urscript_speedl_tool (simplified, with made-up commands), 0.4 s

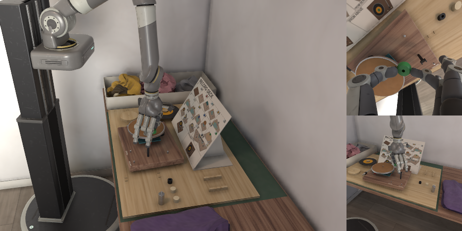R -69 807 1249, 1 100 0, -41 0 -91, 29, tips 0 -28 158, 30 96 176, 0 25 160, -30 96 175. Base. Camera 959, 2 50 87, 100 -3 0

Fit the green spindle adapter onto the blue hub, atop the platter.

speedl(in_tool([-0.152, -0.160, 0.011, 0.00, 0.00, 0.05]), a=5)
rq_move(231)
set_thumb([0.000, 0.000, 0.000])
set_index([0.000, 0.000, 0.000])
set_middle([0.000, 0.000, 0.000])
set_ring([0.000, -0.004, 0.002])
set_base([0.000, 0.000, 0.000])
